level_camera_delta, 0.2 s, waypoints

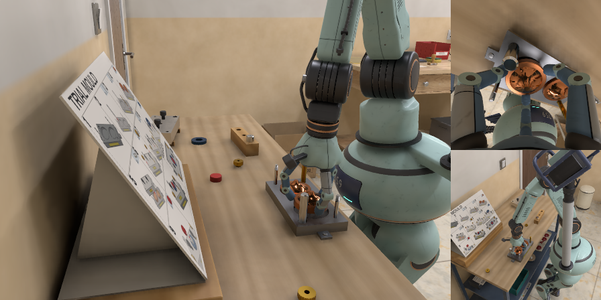R 183 378 702, -3 100 7, -19 -8 98, 64, tips 0 -39 146, 35 21 146, -35 20 146. Base. Camera 428, 0 36 93, 100 0 0

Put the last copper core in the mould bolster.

R500500499499500500485t500532488i461477479m539478479 B500500500
